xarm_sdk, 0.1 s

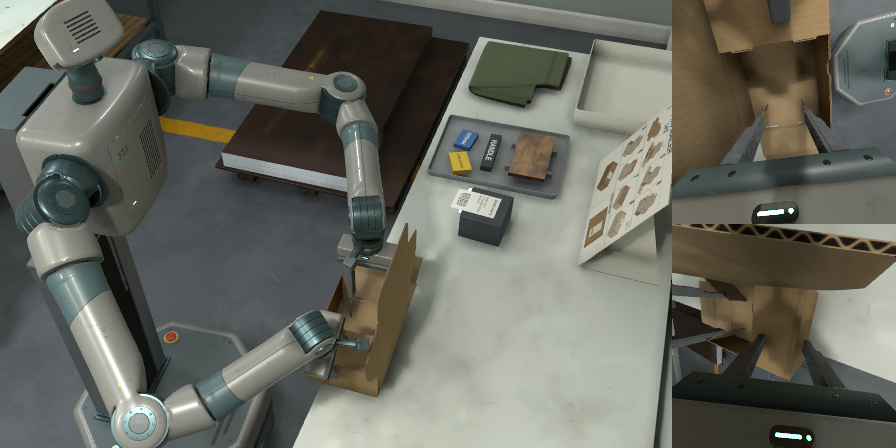R 591 -171 888, 2 46 -89, -5 -89 -46, 71. L 621 13 886, 1 0 -100, -100 7 -1, 74. Base. Camera 897 -1121 2290, -21 68 -71, 97 26 -4
right.set_servo_cartesian([590.6, -170.9, 887.5, -152.7, 0.2, -3.4])
right.set_gripper_position(472)
left.set_servo_cartesian([620.6, 12.9, 885.9, -179.3, -0.1, -94.0])
left.set_gripper_position(493)
base.move(0.0, 0.0, 0.0)

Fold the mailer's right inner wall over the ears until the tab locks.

right.set_servo_cartesian([592.8, -160.7, 876.8, -169.9, -0.1, -3.5])
right.set_gripper_position(418)
left.set_servo_cartesian([618.6, 15.0, 873.3, -180.7, 0.0, -93.8])
left.set_gripper_position(495)
base.move(-0.1, 0.2, 0.0)
